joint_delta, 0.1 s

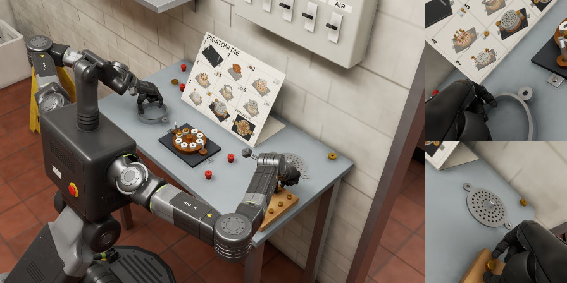R joints 125 83 -118 111 78 -52 24, 489 -397 42, -1 0 -100, 99 14 -1, 12, tips 15 27 124, 15 65 126, 6 43 74, -10 40 66, -22 40 59. L joints 125 72 -119 135 60 -57 59, 432 233 47, 3 -1 -100, -97 25 -3, 40, tips 15 -9 125, 16 -84 126, 7 -44 74, -10 -40 66, -21 -39 59. Torso joints 187. Base. Camera -430 -1054 1245, 51 54 -67, 73 -68 0

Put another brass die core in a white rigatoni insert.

R517499479501499505502490t500508500i500495500m500500500r500500500l500500500 L501500501500502499499501t500501500i500500500m500500500r500500500l500499499 T499 B500500500
